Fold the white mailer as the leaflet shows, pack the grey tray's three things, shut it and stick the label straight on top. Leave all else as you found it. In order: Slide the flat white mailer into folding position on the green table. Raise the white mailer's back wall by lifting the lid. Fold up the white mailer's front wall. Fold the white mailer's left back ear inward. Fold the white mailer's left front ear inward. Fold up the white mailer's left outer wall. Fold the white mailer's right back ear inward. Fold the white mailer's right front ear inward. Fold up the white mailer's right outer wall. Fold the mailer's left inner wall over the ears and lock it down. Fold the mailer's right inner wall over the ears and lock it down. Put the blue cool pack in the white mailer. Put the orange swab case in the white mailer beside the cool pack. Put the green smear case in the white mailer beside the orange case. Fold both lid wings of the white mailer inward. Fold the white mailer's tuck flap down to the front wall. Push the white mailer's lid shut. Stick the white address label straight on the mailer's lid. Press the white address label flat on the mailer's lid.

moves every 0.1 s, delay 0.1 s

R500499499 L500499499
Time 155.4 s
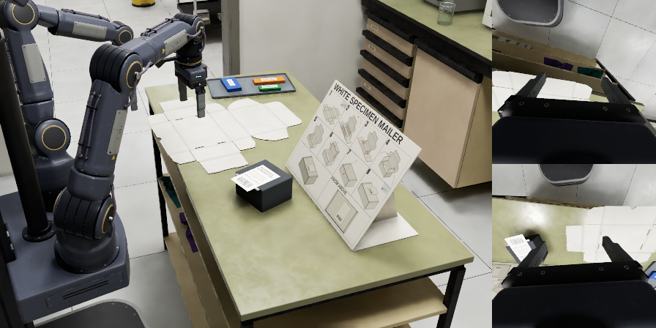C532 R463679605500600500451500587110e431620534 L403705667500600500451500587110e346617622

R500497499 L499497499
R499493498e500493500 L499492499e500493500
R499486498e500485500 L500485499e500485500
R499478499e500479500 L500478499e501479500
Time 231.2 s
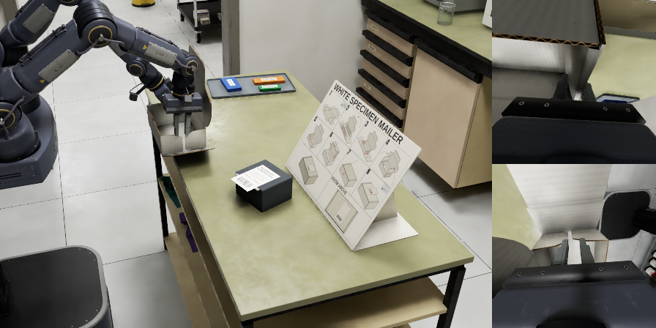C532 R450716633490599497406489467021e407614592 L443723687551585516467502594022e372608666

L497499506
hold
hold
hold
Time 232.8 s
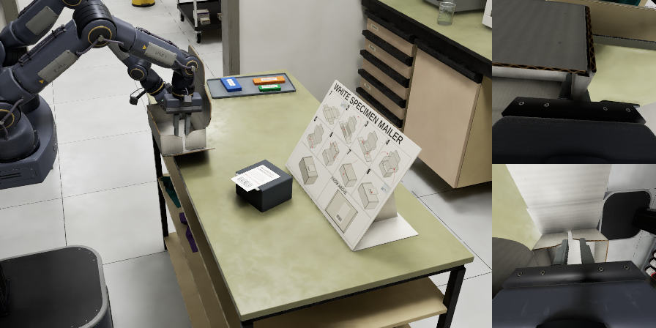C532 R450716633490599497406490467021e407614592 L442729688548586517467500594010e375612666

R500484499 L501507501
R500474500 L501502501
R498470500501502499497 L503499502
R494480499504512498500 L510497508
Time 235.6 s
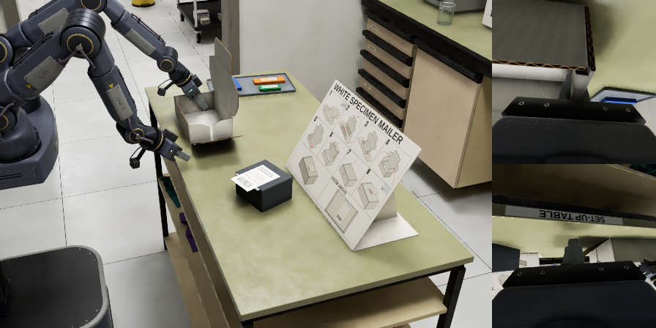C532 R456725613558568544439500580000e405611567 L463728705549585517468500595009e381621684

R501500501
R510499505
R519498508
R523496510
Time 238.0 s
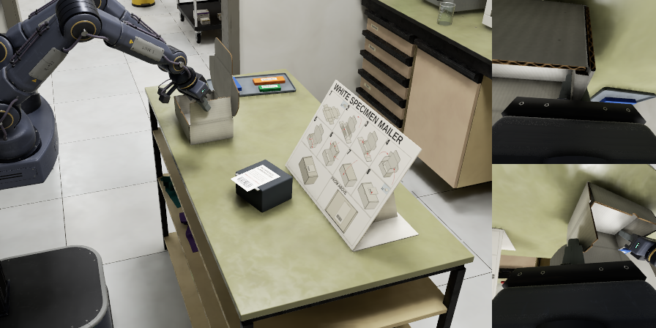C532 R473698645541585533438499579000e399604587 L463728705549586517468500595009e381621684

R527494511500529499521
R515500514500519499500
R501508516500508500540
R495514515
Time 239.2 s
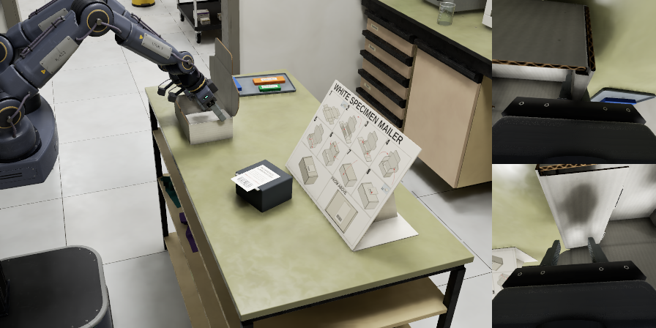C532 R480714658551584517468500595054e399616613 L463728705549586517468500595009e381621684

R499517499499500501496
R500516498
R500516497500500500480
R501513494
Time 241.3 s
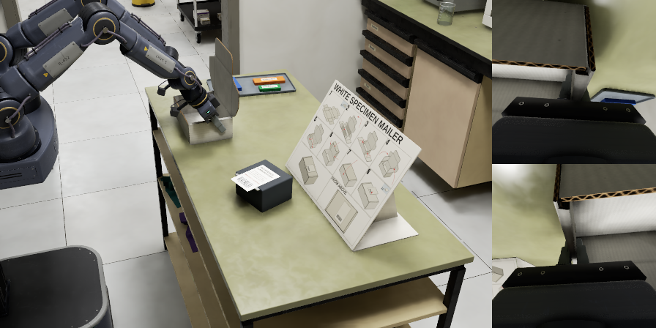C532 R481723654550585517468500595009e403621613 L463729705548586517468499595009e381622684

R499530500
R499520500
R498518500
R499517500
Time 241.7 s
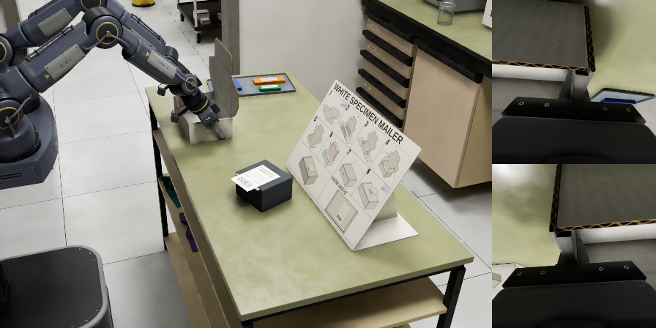C532 R481728654549585516468500595010e405624614 L463729705548586517468500595009e381622684

hold
hold
R499513500501500498522 L502499499501500497523
R499510500 L502498500
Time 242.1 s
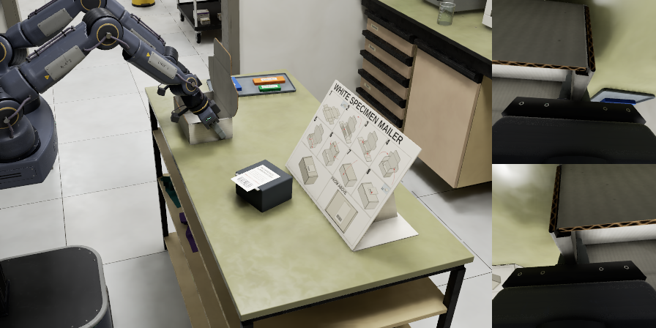C532 R481728654549586516468500595009e405624614 L463729705548586517468500595009e381622684

R499507500
R499504500 L502500501
R499501500 L501500501
R500496500 L501497501500500499500
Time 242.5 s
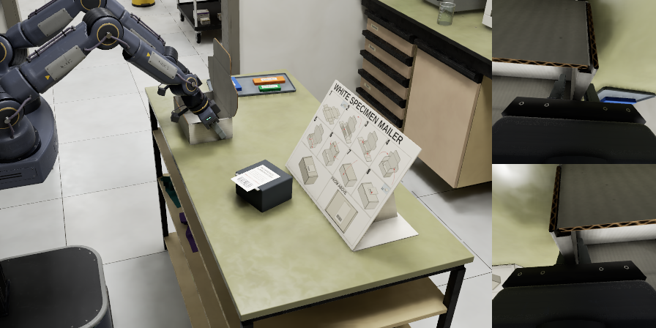C532 R481728654549586517468500595028e405624614 L463728705550585517468500595032e381621683

R500482500 L500483501
R499464500 L498465501
R495445496 L493447501
R490440490500501500505 L485442503500498500505
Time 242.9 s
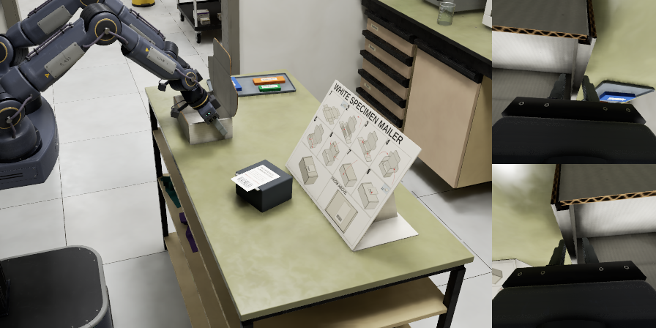C532 R481719653550585517468500595031e400615610 L464718706550585517468500595032e376613684

R479449481499504504500 L470452508496488503500e471465500
R469463473499507508509 L454468512492476507509e473470495
R463472470499508510500 L445479514491470509500
R459474469498508511505 L441480513491468509505
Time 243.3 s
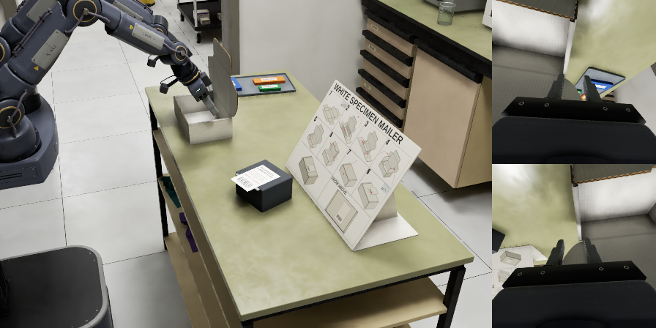C532 R471699645545588513475498597040e391600600 L449701710541589521448504585041e363599682

R456475468498507511500 L439481512492467508500
R454475468497507510504 L436481512493465508504
R453476468497507510500 L434482510494464508500
R454479470497506510500 L438484507496466508500
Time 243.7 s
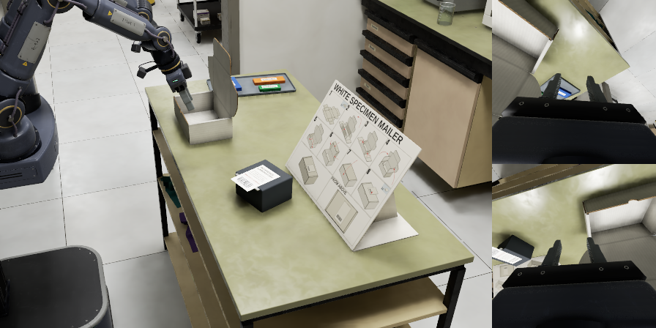C532 R453689632533594506485499599049e379589588 L424692715519595525414504551050e351590677

R471488481 L461490504498479505500
R489496492 L485497501
R499500499499501501500
hold
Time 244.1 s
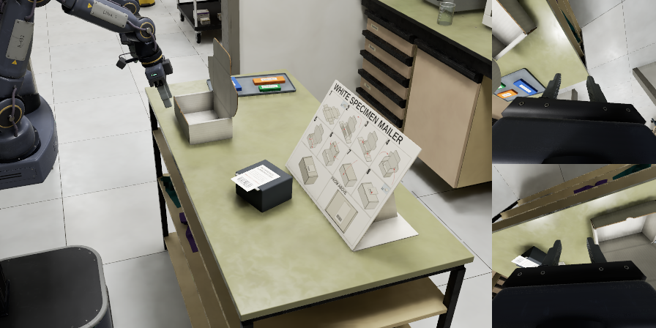C532 R443684625526596503489499599049e375586584 L410689716508597525404501528050e347587675

L499499500
hold
hold
L498499500
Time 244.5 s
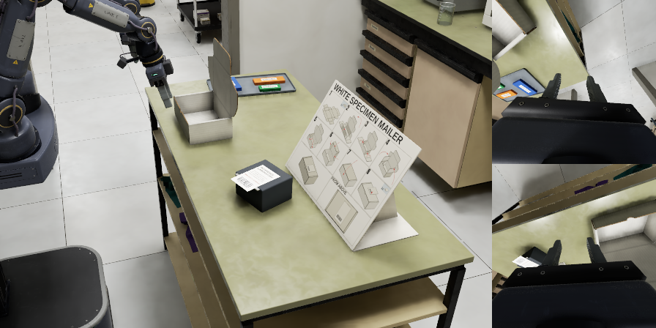C532 R444684625526597503490500599049e375586584 L410689716507596525404500528050e347587675

hold
hold
L499500500
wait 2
B500501498
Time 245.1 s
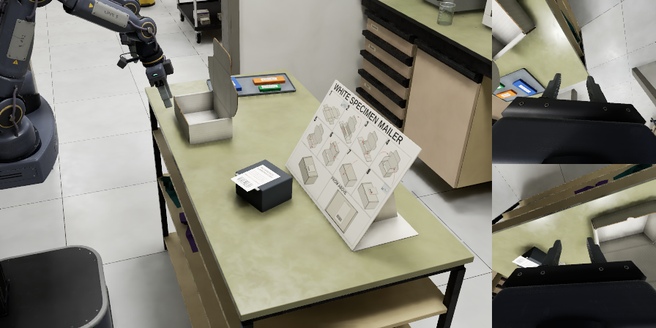C532 R444684625526597503490500599049e375586584 L410689716507596525404500528050e347587675

B498505494
B495510487
B493516478
B491521470
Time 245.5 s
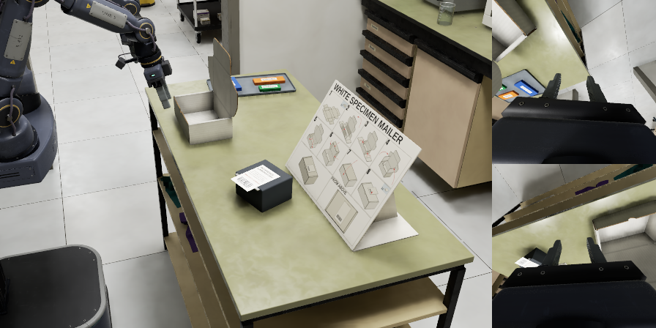C532 R441684623526597502493500600049e370586585 L411689715508596525405500531050e346587677

B489526464
B487531458
B485537450
B483541444
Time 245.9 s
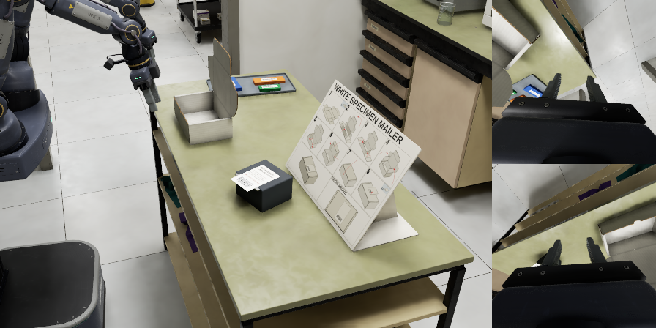C532 R432684618526597499505500600049e357586588 L413689713511596524409500542050e344587683

B482546438
B481549434
B480553429
B478557423
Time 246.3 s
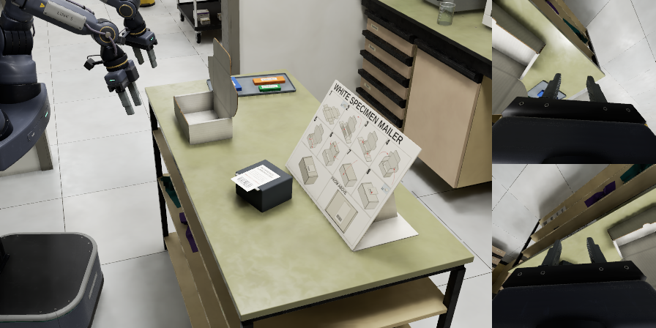C532 R416684612525597494524500597049e337586597 L415689709516596521419500559050e342587692

B478559421
B477562417
B477562417
B476564414
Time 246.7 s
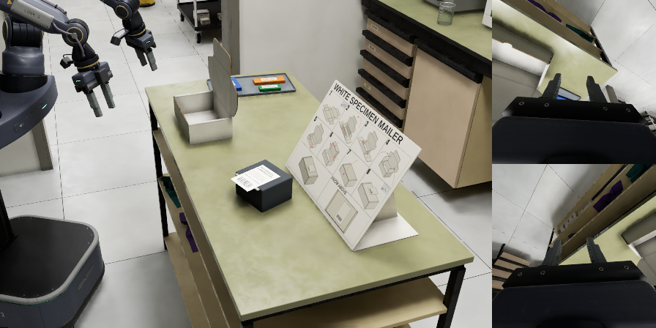C532 R394684609523597488547500588049e314586613 L417689703520596517436500576050e342587705

B476564414
B476565413
B476566412
B477563416
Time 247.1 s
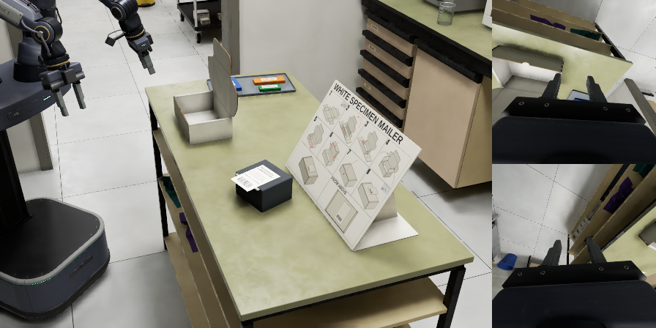C532 R372684612519597483568500574049e296586636 L418689697524596511457500590050e345587717

B477562416
B478561417
B478558422
B479555426
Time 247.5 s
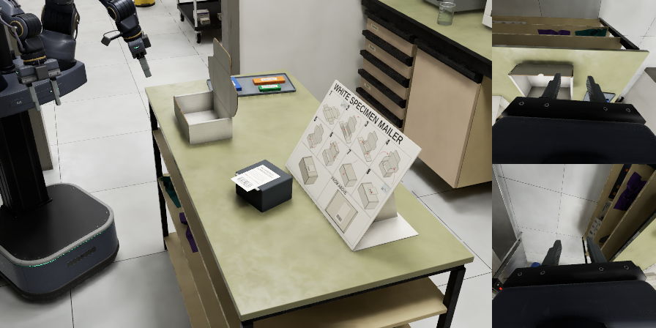C532 R352684619515597479583500556049e284586661 L417689691526596505480500598050e351587728

B480553429
B482548435
B482544440
B484540445
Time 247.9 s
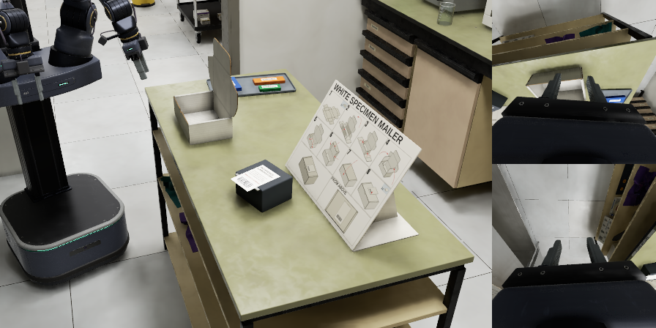C532 R337684629510597476592500538049e278586683 L415689686526597500499500600050e358587735

B485536451
B487531457
B489526465
B492521472
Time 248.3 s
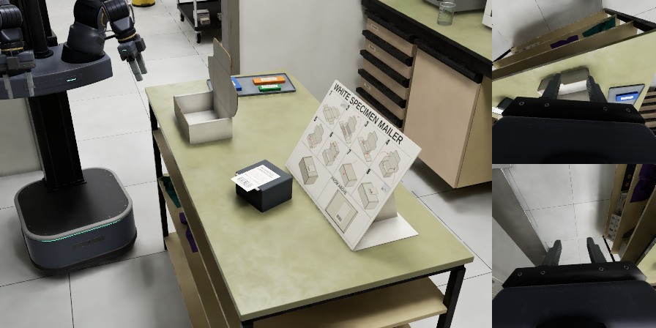C532 R329684637507597475597500526049e277586698 L413689684526596497512500599050e363587740

B494515480
B496509487
B498504494
hold
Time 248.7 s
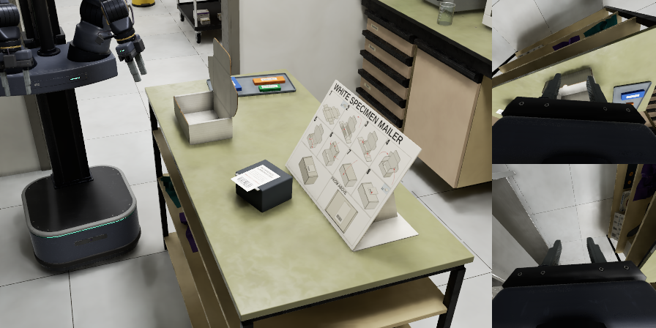C532 R326684639506597475598500522049e277586703 L413689683526596495516500599050e365587741

hold
hold
hold
L524489518499490502523
